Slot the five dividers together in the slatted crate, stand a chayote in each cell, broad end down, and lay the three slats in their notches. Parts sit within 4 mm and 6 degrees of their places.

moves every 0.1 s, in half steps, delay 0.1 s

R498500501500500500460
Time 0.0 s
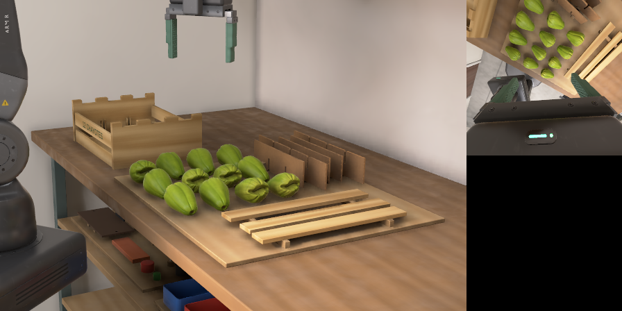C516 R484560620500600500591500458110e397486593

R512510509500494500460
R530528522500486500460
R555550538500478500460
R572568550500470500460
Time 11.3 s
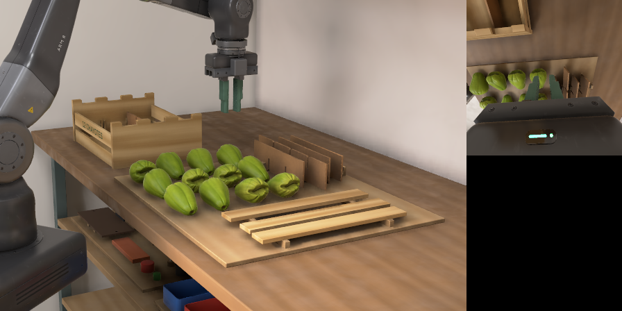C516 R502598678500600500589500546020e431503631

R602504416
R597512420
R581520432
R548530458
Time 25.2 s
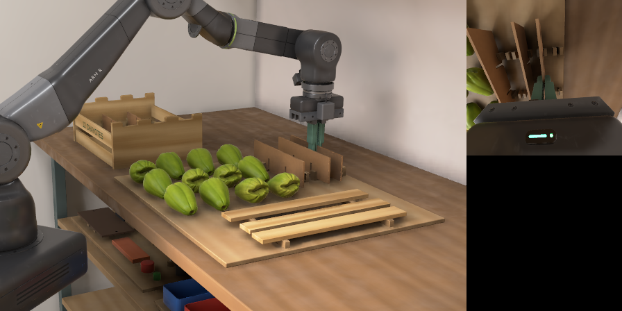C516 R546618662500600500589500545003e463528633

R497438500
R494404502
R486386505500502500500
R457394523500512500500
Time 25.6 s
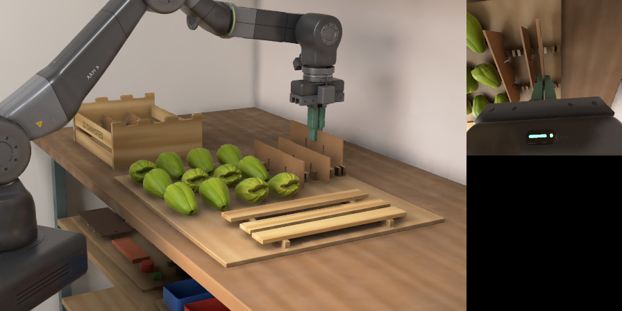C516 R546606663500600500589500545003e461525632

R425422543500524500500
R400456560500532500500
R392484566500536500500
R388498567500538500500
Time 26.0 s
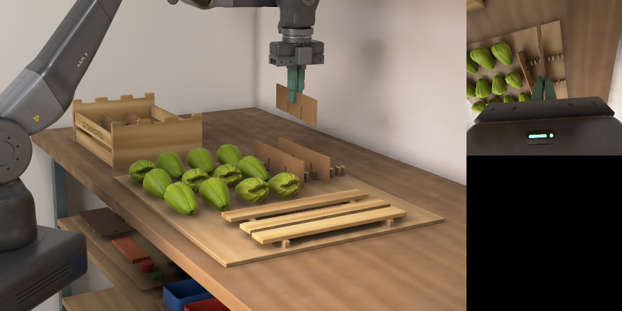C516 R532590671500600500595499530003e449514632

R386498568501538502500
R386496568501538502500
R388498567500536500500
R386500568500536500500
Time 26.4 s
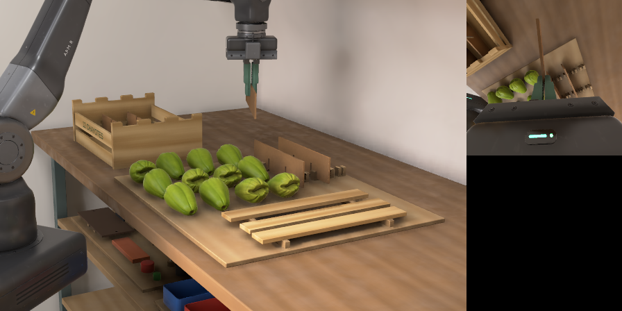C516 R508589686501600500600499502003e434506635

R386498568501538502500
R388498567501538502500
R388498567501538502500
R388498567501538502500
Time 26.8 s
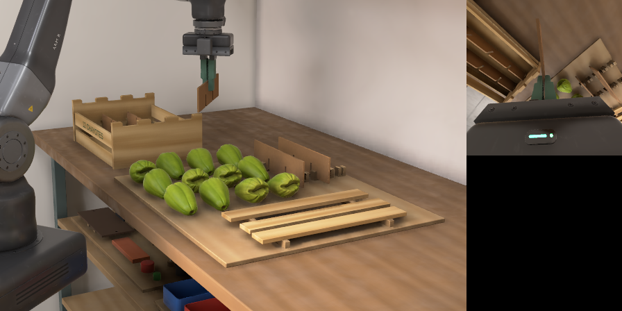C516 R484589701501600500597499475003e421503638

R388498567500536500500
R388498567500536500500
R388498567501538502500
R389498569501538502500
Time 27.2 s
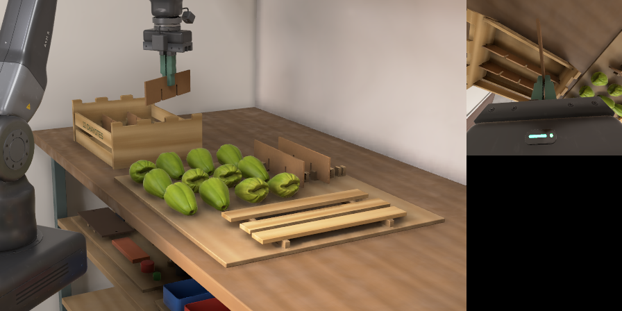C516 R459589716501600500586499449003e411502642

R392502566501536502500
R412524553501530502500
R439542535501522502500
R468548517
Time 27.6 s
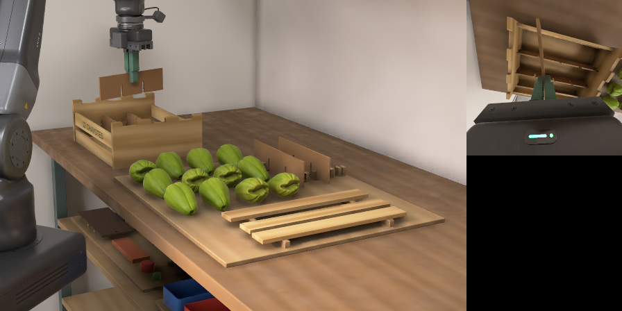C516 R437591730501600500570499429003e402504649

R490540503
R500522497
hold
hold
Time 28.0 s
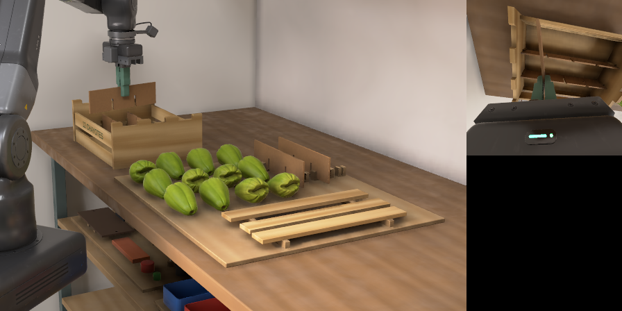C516 R433600732500600500567500425003e401507652

hold
hold
hold
R503500498
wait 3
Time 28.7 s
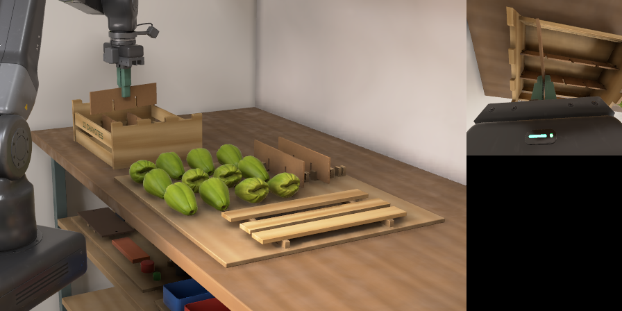C516 R434600732500600500567500426003e402507652

R499512496
R499524496500504500500
R500522497500516500500
R500512497500528500500
